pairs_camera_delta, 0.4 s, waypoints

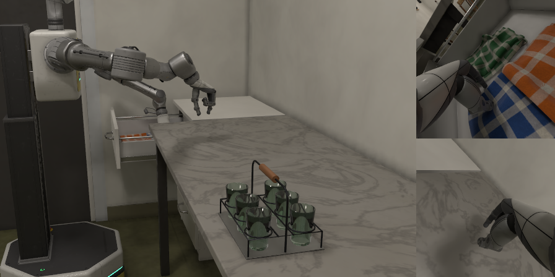R -18 -112 1909, 0 96 26, 85 -14 51, 17, tips 15 27 134, 16 74 136, 7 47 80, -11 43 71. L -244 13 2611, 14 93 35, -21 -32 92, 22, tips 14 -24 134, 16 -77 135, 7 -47 80, -11 -44 72. Base. Camera 1319, 0 -96 -26

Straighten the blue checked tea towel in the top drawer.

R: position x=+0 y=+0 z=+0 grip=+1 thumb thumb_x=+0 thumb_y=+0 thumb_z=+0 index index_x=+0 index_y=+0 index_z=+0 middle middle_x=+0 middle_y=+0 middle_z=+0 ring ring_x=+0 ring_y=+0 ring_z=+0 | L: position x=+0 y=+2 z=+1 rotation rx=+0.2 ry=-0.1 rz=+0.0 grip=-7 thumb thumb_x=+0 thumb_y=-6 thumb_z=+0 index index_x=+0 index_y=+6 index_z=+0 middle middle_x=+0 middle_y=+0 middle_z=+0 ring ring_x=+0 ring_y=+0 ring_z=+0 | base forward=+0 left=+0 turn_left=+0.0
